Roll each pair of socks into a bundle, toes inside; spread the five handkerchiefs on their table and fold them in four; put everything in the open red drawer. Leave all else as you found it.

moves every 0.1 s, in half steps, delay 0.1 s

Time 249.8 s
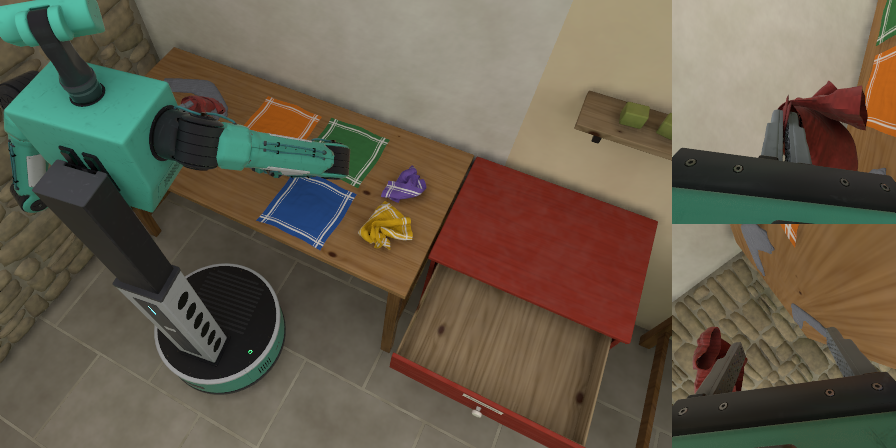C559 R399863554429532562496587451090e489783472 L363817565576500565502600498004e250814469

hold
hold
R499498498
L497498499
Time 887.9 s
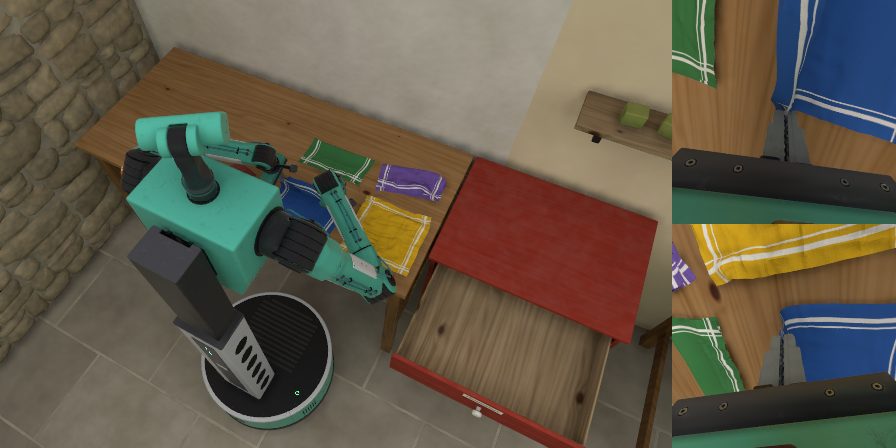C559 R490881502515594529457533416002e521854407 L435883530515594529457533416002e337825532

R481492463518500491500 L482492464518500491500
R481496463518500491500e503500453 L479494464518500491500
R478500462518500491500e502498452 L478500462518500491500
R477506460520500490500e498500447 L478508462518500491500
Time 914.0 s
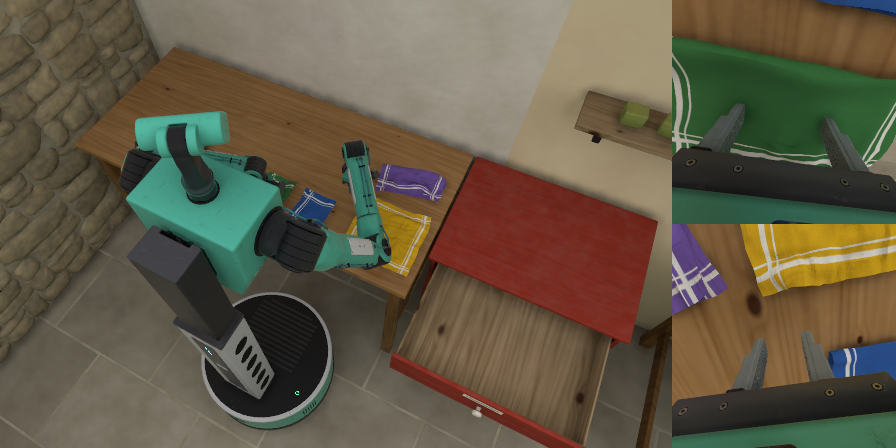C559 R506888524500600500454500411038e519848432 L418901515500600500454500411084e327831523

L499456498
L499458498
L499468498
L499478498500500500494
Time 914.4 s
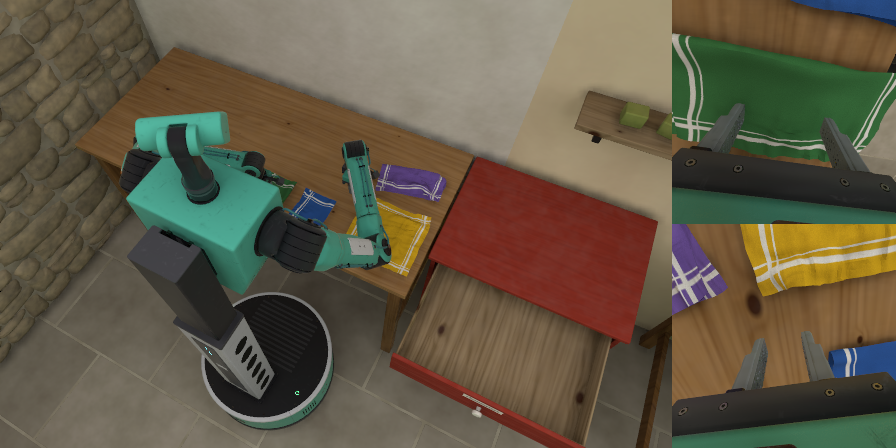C559 R506888524500600500454500411038e519848432 L418893515500600500454500411084e326829525

L503488501
R501500497 L506494504501500502490
L512496510
L516496514500500500494
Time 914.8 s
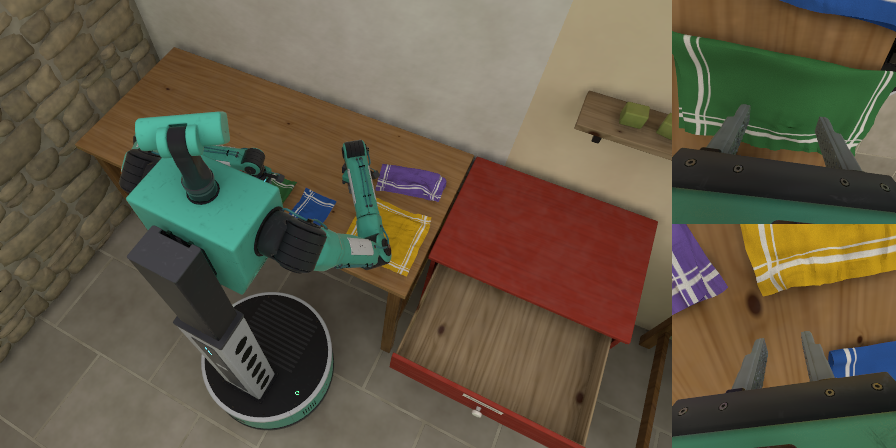C559 R506888524500600500454500411038e519848432 L418890515500600500455500411073e327828526

R503498496 L523496519
L528498524500500500494
R502498495 L533498530
R504498494 L538496535502500499495
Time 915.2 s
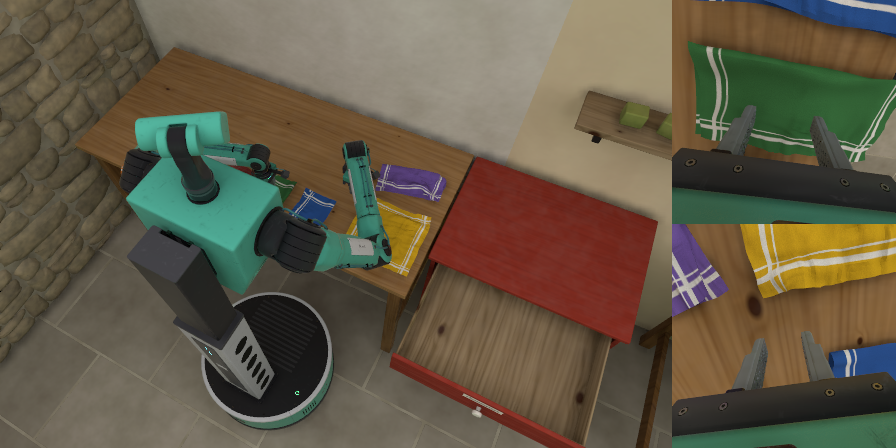C559 R507888524500600500454500411038e519848432 L422890519500600500454500411061e331828528

R504498495 L542496539
R504500495 L549498542500500500494
R505500493 L551498548
R505498493 L555498550500500500494
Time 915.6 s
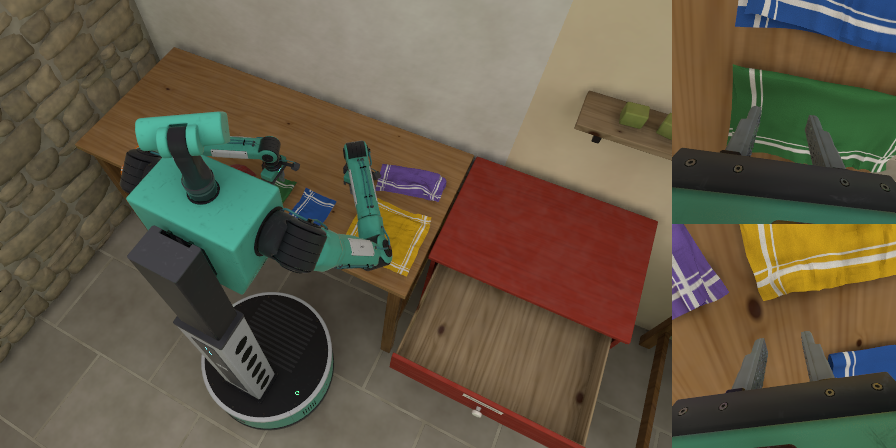C559 R507888523500600500454500411038e520848431 L433890529500600500455500411050e340828530

R504498495 L559496553
R504498495 L562496556502500499494
R505498493 L564498559
R505498493 L563498558
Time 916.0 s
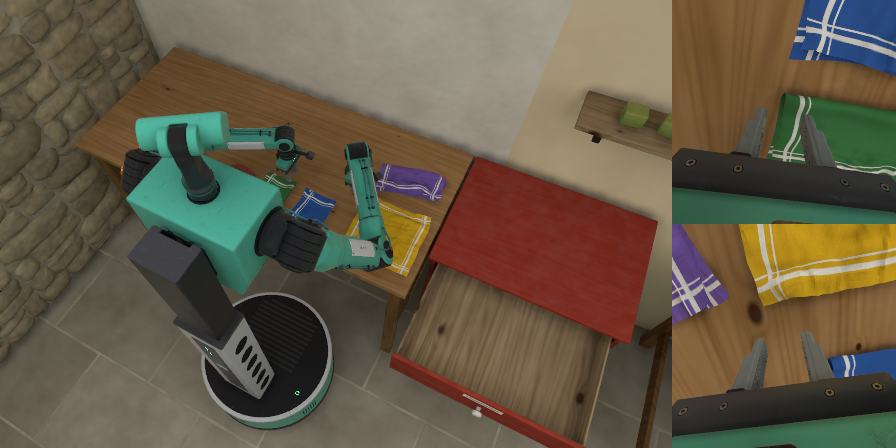C559 R508888522500600500454500411038e520848430 L444890539499600500455499411038e353827533

L538498535
L513496512
hold
hold
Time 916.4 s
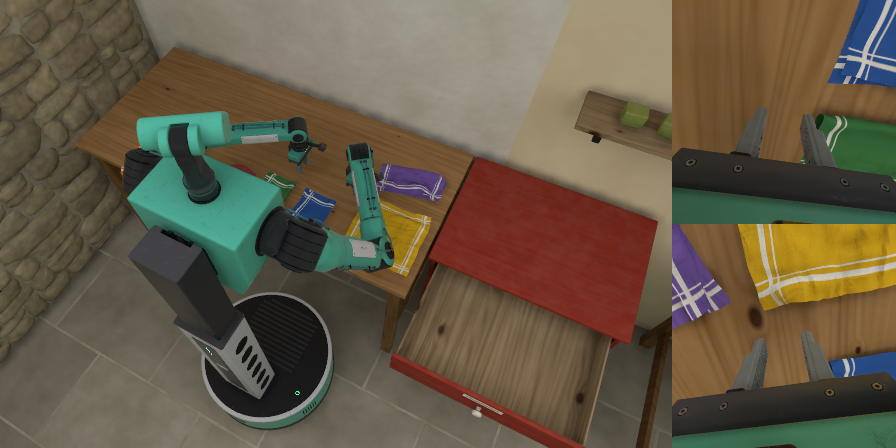C559 R510888521500600500454500411038e521848430 L454890549499600500455500411038e363826534

hold
hold
L499500498
L497500499
hold
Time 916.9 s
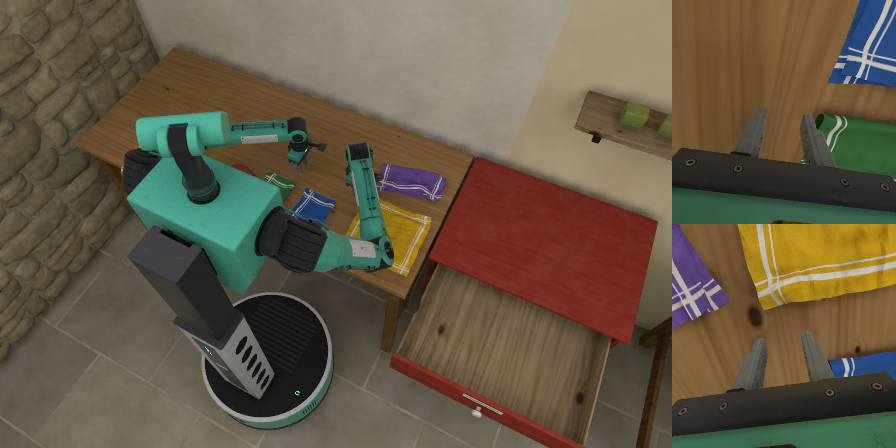C559 R509888521500600500454500411038e521848430 L454890549500600500455500411038e363826534

hold
hold
B500497500
B500489500
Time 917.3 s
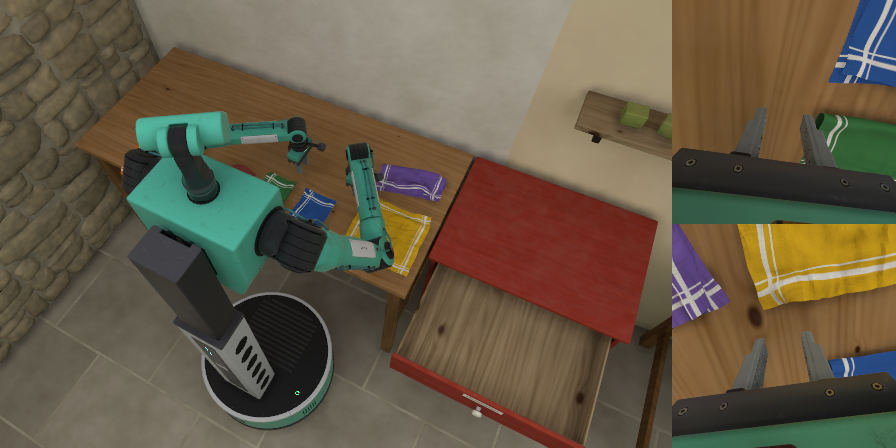C559 R509888521500600500454500411038e521848430 L454890549500600500455500411038e362826534

B500477500
L504498494500500500500 B500466500
R508500494 B501456500
B501447500
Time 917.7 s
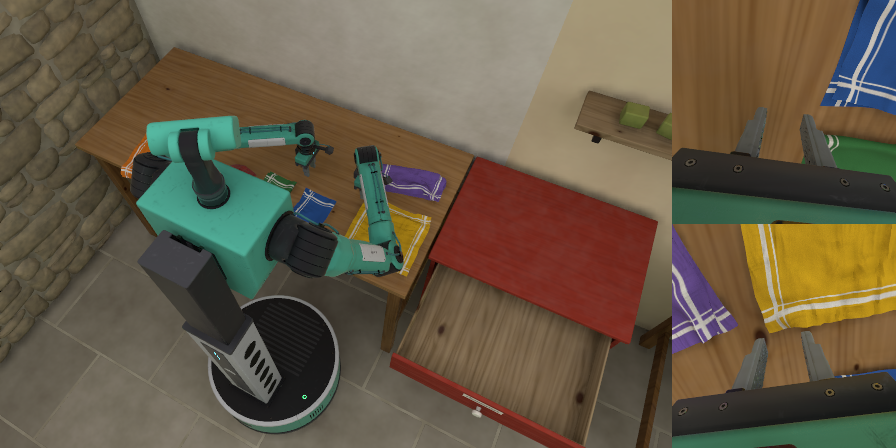C559 R517888518501600500454500411038e529848425 L461890546500600500455500411038e370826530

L502498499 B501441501
B501438501
B501436501
B500436500
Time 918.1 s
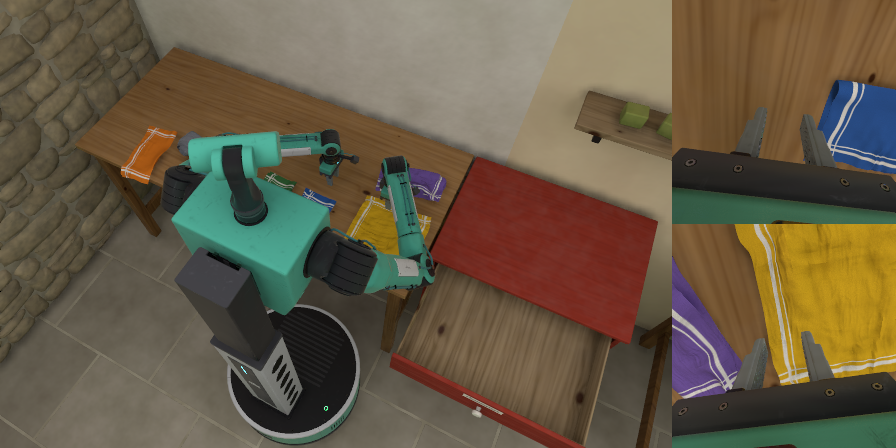C559 R540888506500600500455500411038e551848414 L484890534500600500455500411038e392826519

B500440500
B501446500
B501453500
B500462500
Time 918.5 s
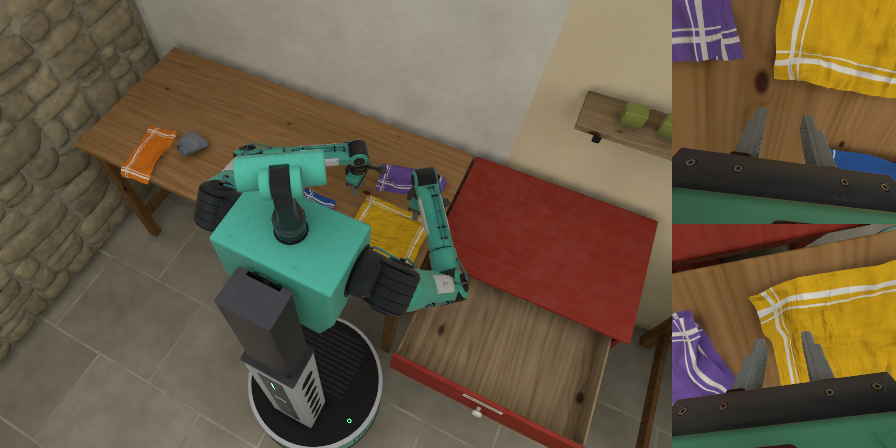C559 R566888493500600500455500411038e575848403 L510890521500600500455500411038e416826507

B500472500
B500484500
hold
hold
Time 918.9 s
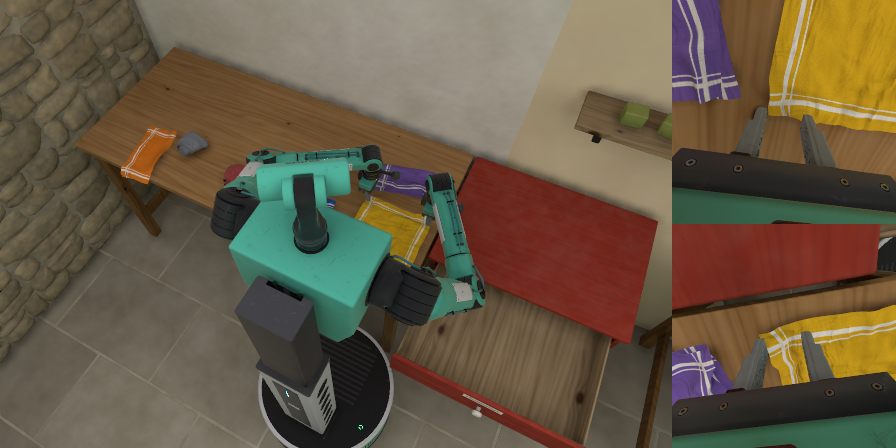C559 R575888488500600500455500411038e586848397 L520890516500600500455500411038e427826501

R493508504 L496508500 B500500500
R493518504 L500518496
R494522501 L504522494
R493520504 L502522495
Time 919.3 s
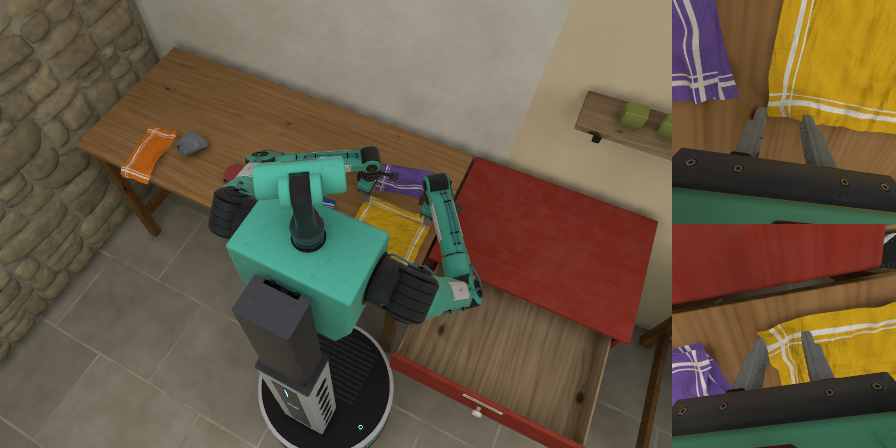C559 R574890489500600500455500411038e585849397 L519892516500600500455500411038e428827500

R491522505 L498522496
R491520505 L498520496
R492510502 L499512498
R497502499
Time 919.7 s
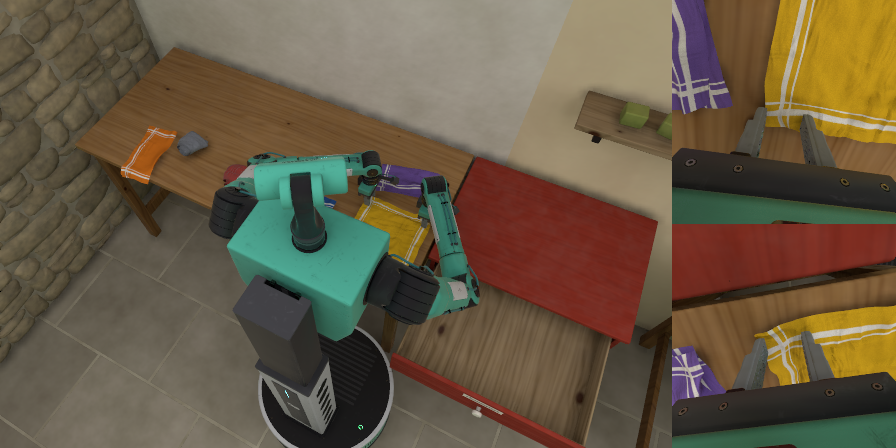C559 R572895490500600500455500411038e583849398 L519897515500600500455500411038e428829499

hold
hold
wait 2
R497496499 L497498499
L497496499
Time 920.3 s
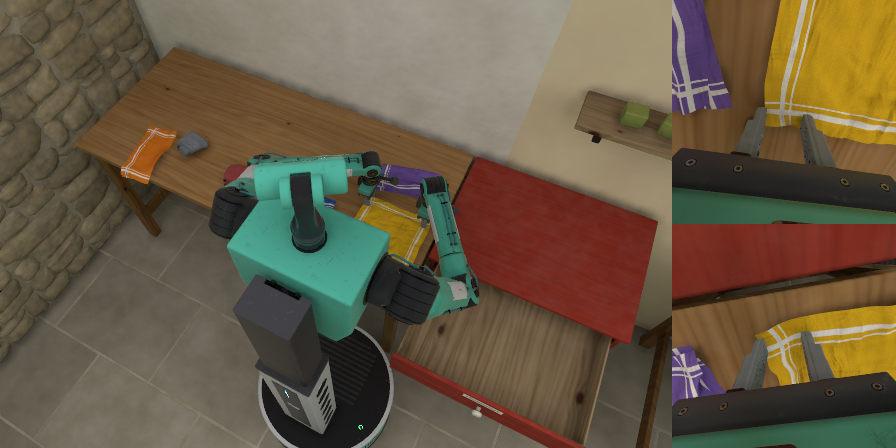C559 R572895490500600500455500411038e583850398 L519898516500600500455500411038e428829499

hold
hold
hold
R499506498 L499506498
R499514498 L499514498
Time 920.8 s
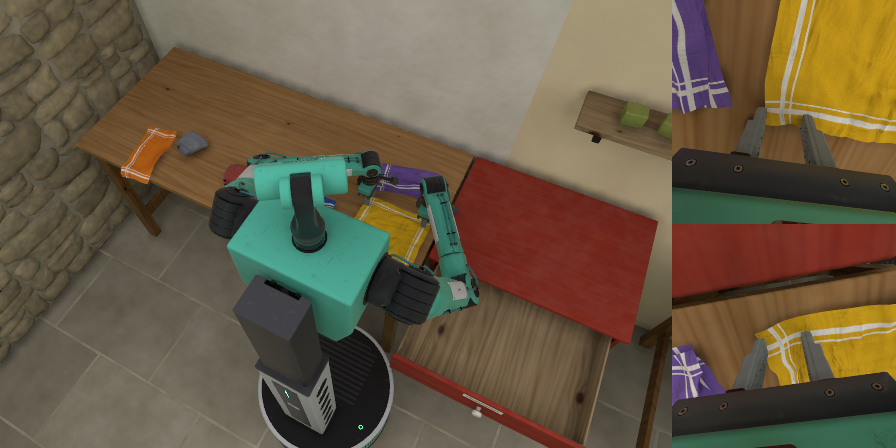C559 R572895491500600500455500411038e583850398 L519897516500600500455500411038e428829499

R498518496 L498518496
R498516496 L498516496
hold
R499502498 L501502497
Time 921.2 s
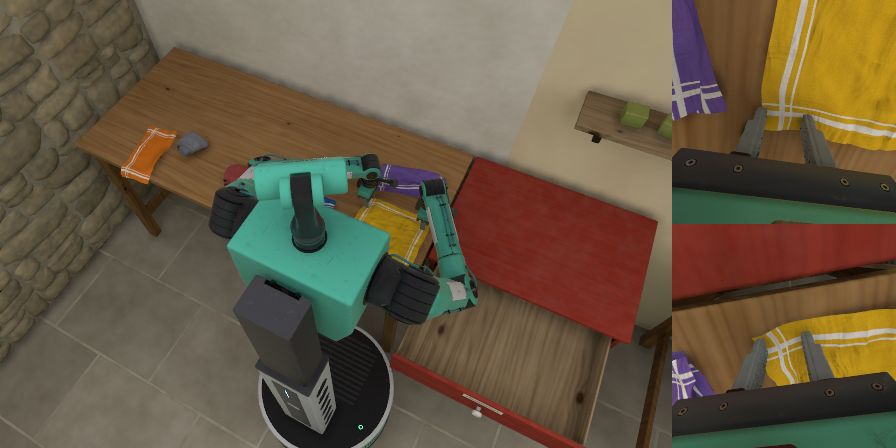C559 R572899490500600500455500411038e582850397 L519901516500600500455500411038e428830498

hold
L499500498
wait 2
L499502498
R499502498500502500494 L499502498499500498494
R498502496 L498504496
R497502495500500500490 L497504495500500500490
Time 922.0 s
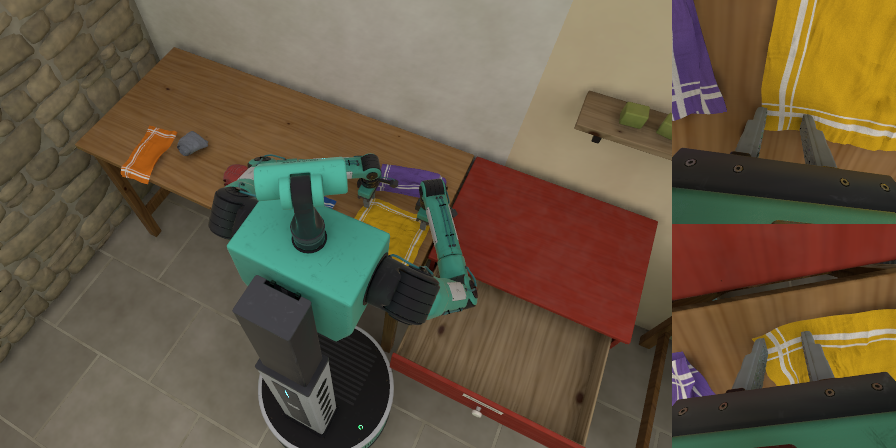C559 R572899490500600500454500411037e582850397 L519901515500600500455500411037e428830498

R498502492 L497504495
R498502492500500500496 L496504493500500500496
R496502493
R496502493498500501495 L496504493500500500495
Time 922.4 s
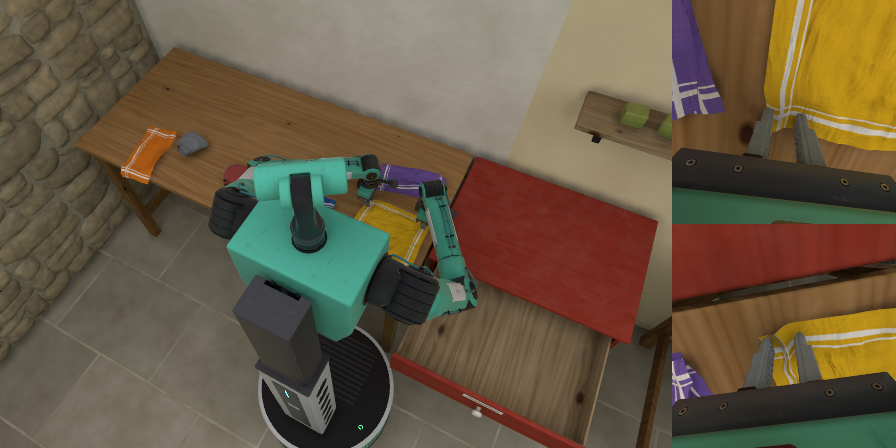C559 R571899489500600500454501411023e582851396 L518901515500600500455500411023e428831498

R496502493 L495504491
R497502495500500500495 L494504492500500500495
R496502493 L495504494
R496502493500498500496 L496504493500500500496
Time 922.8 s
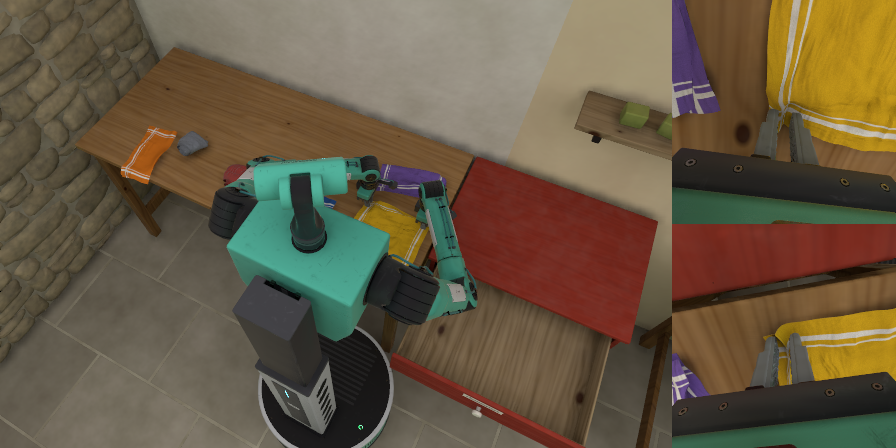C559 R571899489500600500454500411013e582851396 L518901514500600500455500411013e427831497

R496502493 L495504491
R496502493500500500497 L495504494500500500497
R496502493 L495504494
R496502493 L496504493
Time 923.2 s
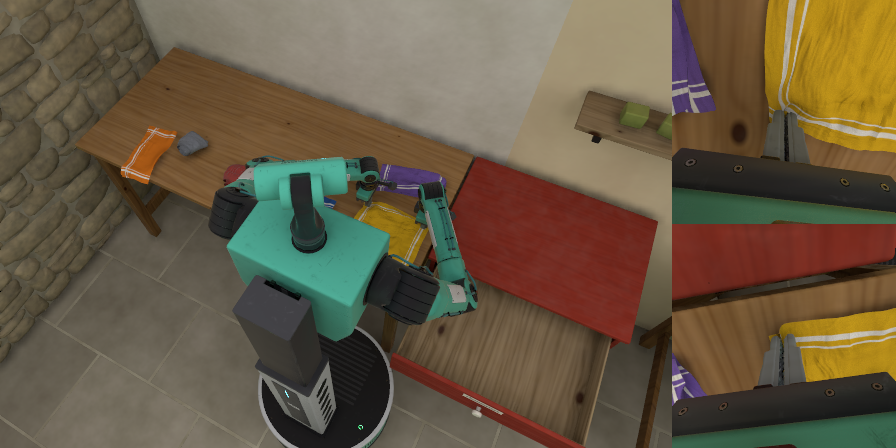C559 R570899488500600500455500411002e582852395 L518901513500600500455500411002e427831497

R496502493 L495504491
R496500493 L495504491
hold
hold
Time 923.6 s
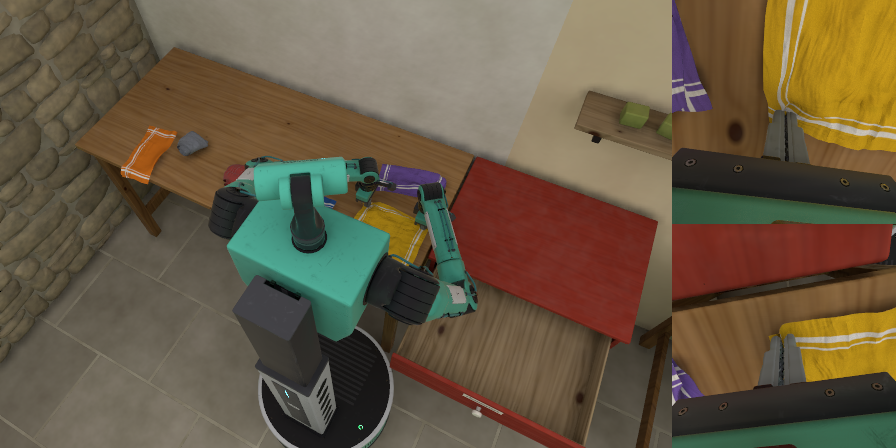C559 R570899487500600500454500411002e582852394 L517901512501600500455501411001e426831497

hold
R497488495502500499500 L496490493500500500500
R497476490504500498500 L494478488504500498500
R496468488504500498500e512496494 L494470488505500497500
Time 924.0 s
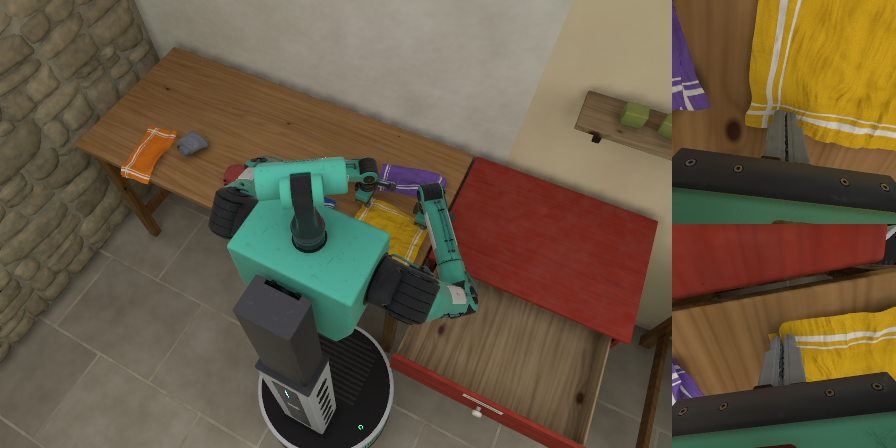C559 R569899486500600501454501411002e582852393 L517901511500600500455500411001e425831497

R495470489503500496500 L493470490504500498500
R496480493 L496480493502500499500
R498492496502500499500
hold
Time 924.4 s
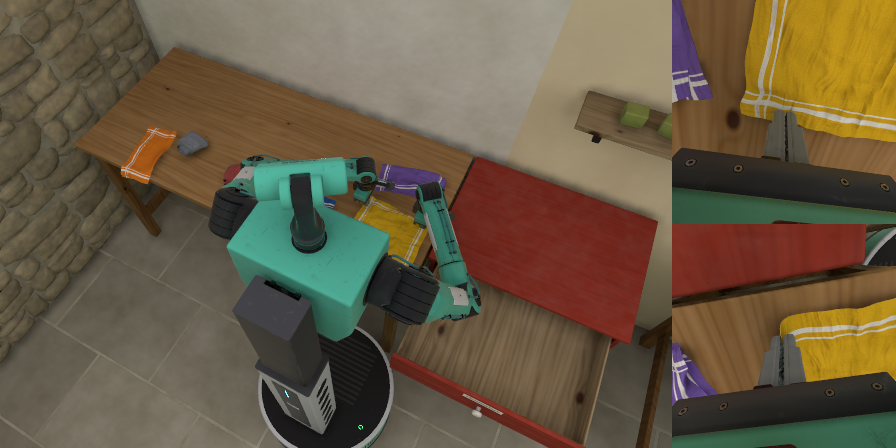C559 R569893484502600503454504411002e584852391 L516895509502600503455504411001e423830498

R500500500
L499498498
hold
L501500502500500500513
L506502508498500501500
